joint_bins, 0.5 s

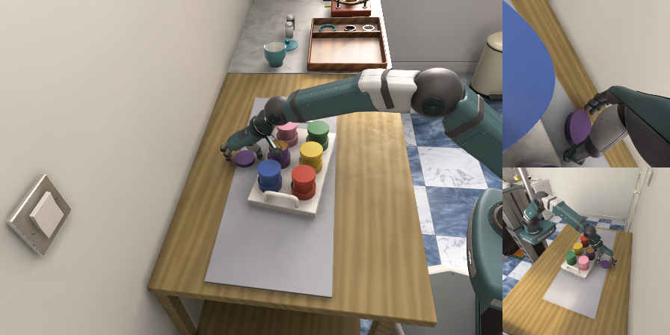R joints 1 45 70 25 -26, 784 -20 26, 9 -26 -96, 95 32 0, 77, tips 15 1 125, 21 93 125, 4 93 125. Torso joints 489. Base. Camera 400 683 806, 32 -62 -72, -92 -37 -10

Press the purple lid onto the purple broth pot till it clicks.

128 128 128 128 128 148 128 136 128 128 119 128 128 118 128 128 128 128 128
